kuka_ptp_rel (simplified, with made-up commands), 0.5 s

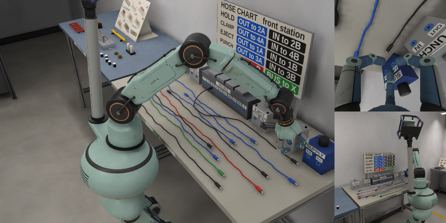R joints 43 39 82 23 41 -63, 497 -409 89, 32 -5 -95, 95 9 31, 24, tips 0 -20 133, 17 10 132, -17 10 132. Torso joints 291. Base. Camera -385 -1133 1004, 36 75 -56, 88 -48 -7

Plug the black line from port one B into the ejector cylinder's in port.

PTP_REL {A1 0.19, A2 0.26, A3 -0.45, A4 0.00, A5 0.25, A6 -0.11}
